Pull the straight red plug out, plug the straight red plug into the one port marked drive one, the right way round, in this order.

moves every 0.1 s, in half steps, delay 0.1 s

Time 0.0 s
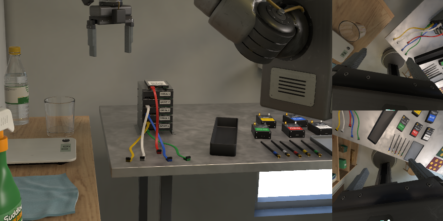C515 R579535663500600500573500569110e643451680 L464558629500600500573500569110e480477569

hold
L506502509502502501500
L516506527505506503491
L530512547508510505500
L540518565513514506492
L546522578515518507500
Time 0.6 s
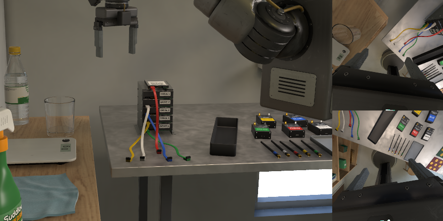C515 R579535663500600500573500569110e643451680 L468559635498600505576499565094e480478571

L549526585516522508491
L548532589518522509500e501532543
L547536591520522510491
L544540591520524510500
L543542590521524508491
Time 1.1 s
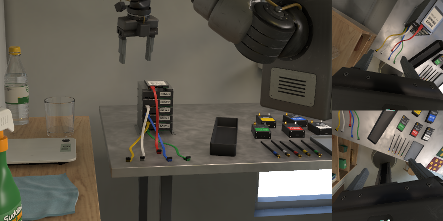C515 R579535663500600500573500569110e643451680 L480567658492598520587497549075e482485582

L541546589522526509500
L536548586521526511492e510538544
L532550581521524511500e511540542
L526550575520522510491e509542539
L520544562516518508500e506542532
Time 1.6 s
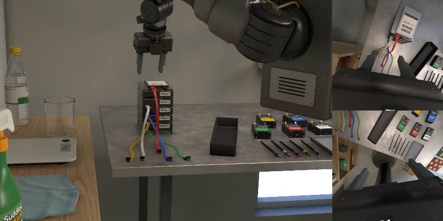C515 R579535663500600500573500569110e643451680 L490580680491592539596498528051e485494595

L514538549515516507491e502536523
L509530534511512505500
L505520522508508503500
L501512513506504501500
hold
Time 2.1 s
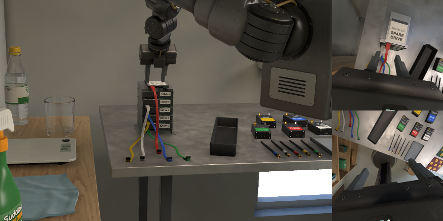C515 R579535663500600500573500569110e643451680 L493588690492587549598500517040e486503601

hold
L500498500
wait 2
L499502502500500500494
L496512510
L494524520500500500487
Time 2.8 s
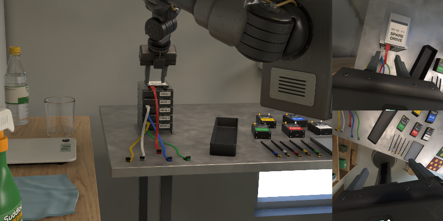C515 R579535663500600500573500569110e643451680 L493588691492586550599500517040e485504601

L494534529
L494536529500500500496
L494530520
L498520511
L500510504
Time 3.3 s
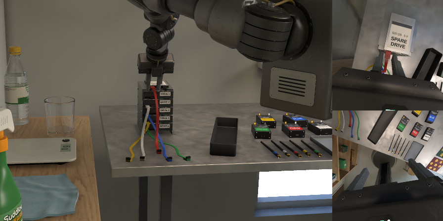C515 R579535663500600500573500569110e643451680 L492596697492587549599500517023e488511606

hold
hold
L500500500500500500477
hold
hold
hold
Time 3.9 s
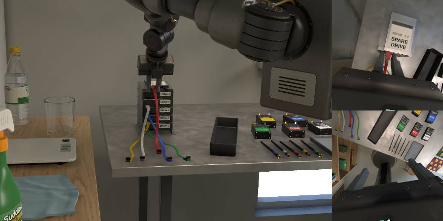C515 R579535663500600500573500569110e643451680 L491597698492587549599500517014e488512607

hold
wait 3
L501500494
L503500488
L504500479
L505500473
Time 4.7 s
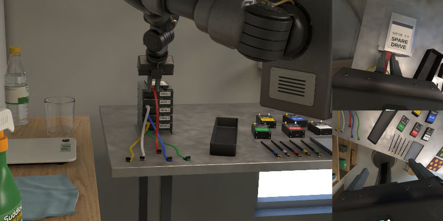C515 R579535663500600500573500569110e643451680 L491597697491586550598500517013e488512606

L501510472e494492491
L492520486e497504498
L486530496e494520501
L485536502
L486530503
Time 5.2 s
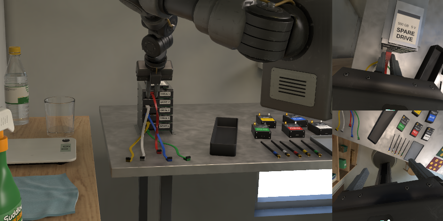C515 R580535663500600500573500569110e643451680 L490602693492587549599500517013e486513604

L489522503
L491512504
L497506505
L500502504
hold
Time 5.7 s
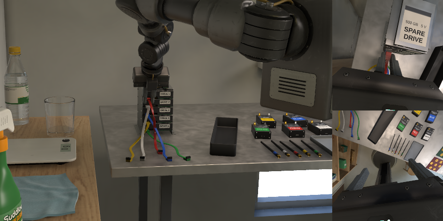C515 R579535663500600500573500569110e643451680 L488606694492587549599500517013e485518605

L500500500
hold
hold
L500500504
L499500506
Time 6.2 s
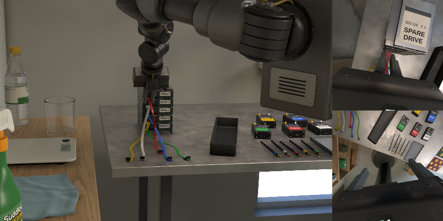C515 R579535663500600500573500569110e643451680 L488606694492587549599500517013e485518605

L499500509
L499500509
L499500513
L498500515
L497500520
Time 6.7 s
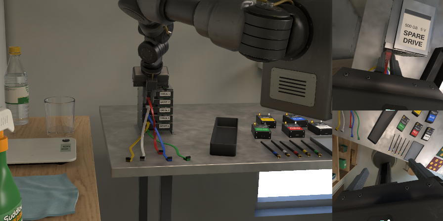C515 R579535662500600500573500569110e643451680 L488606696492587549599500517013e487518607

L496500521502500501500
L496500521
hold
L497500512
L499500506
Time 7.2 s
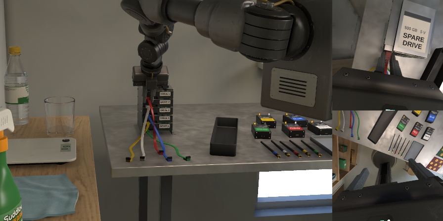C515 R580534662499600500573500569110e643451680 L487606697492587548599500517013e488519608

L500500500
L501500494
hold
hold
hold
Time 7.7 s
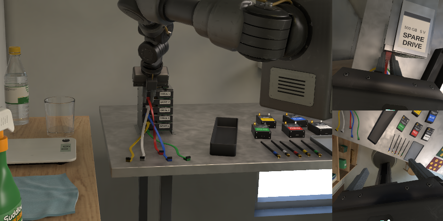C515 R579535663500600500573500569110e643451680 L487606697491586550599500517013e486519607

L501498494498500499513
hold
hold
L502498497
hold
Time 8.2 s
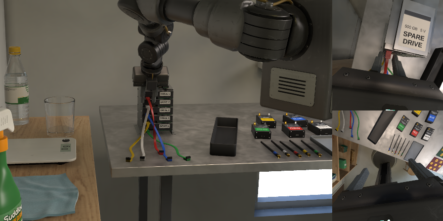C515 R580535663500600500573500569110e643451680 L487606696492587549599500517026e486518606

hold
L499494497500500500510
L500482488
L502460478500500500510e489460479
L506438468e487442471
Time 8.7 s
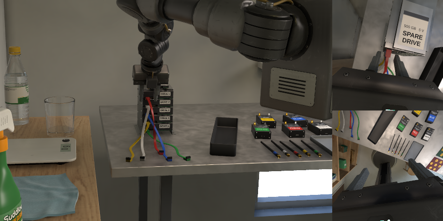C515 R579535663500600500573500569110e643451680 L488604695491587549598500517043e486517605

L507422462500500500504e486434463
L508414460e486434458
L505422465e489442460
L504440474e495456471
L502464485
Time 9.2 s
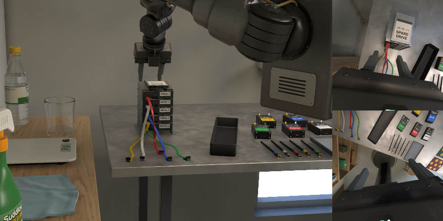C515 R580535663500600500573500569110e643451680 L489584686491586549599500517050e482502596

L501484494
hold
hold
hold
hold
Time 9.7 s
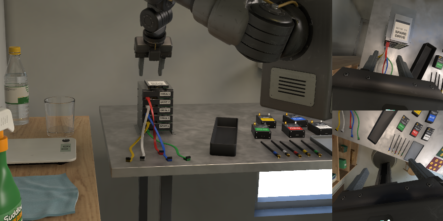C515 R579535663500600500573500569110e643451680 L490581684492587549599500517050e482498594

hold
hold
hold
hold
hold
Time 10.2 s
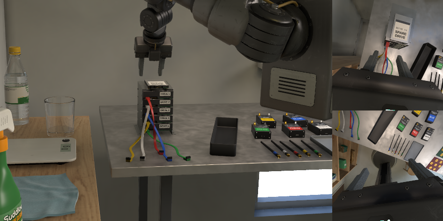C515 R579535663500600500573500569110e643451680 L490581684492587549599500517050e482498594

done
